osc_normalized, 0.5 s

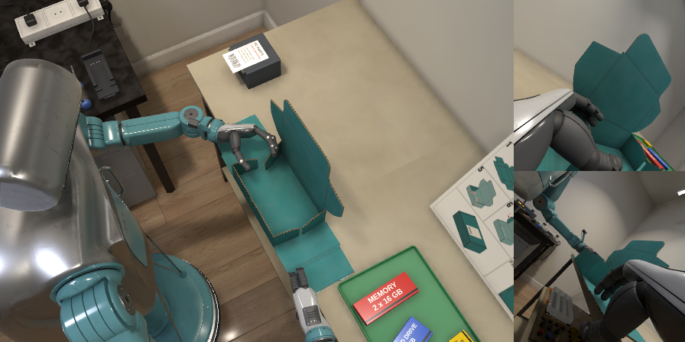R 430 -261 -1, 16 62 -77, 20 75 64, 48, tips 15 15 124, 21 78 125, 4 78 125. L 492 60 78, 3 -100 -9, -99 -2 -11, 61, tips 15 -9 125, 21 -84 125, 5 -85 125. Base. Camera 267 -524 1209, 16 44 -89, 90 -44 -6

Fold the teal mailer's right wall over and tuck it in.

[0.072, 0.004, -0.004, 0.000, 0.000, 0.000, 0.00, 0.000, 0.000, 0.000, 0.000, 0.000, 0.000, 0.000, 0.000, 0.000, 0.000, 0.000, 0.000, 0.000, 0.000, 0.000, -0.35, 0.006, -0.005, -0.006, 0.000, 0.000, 0.000, 0.000, 0.000, 0.000, 0.000, 0.000, 0.000]
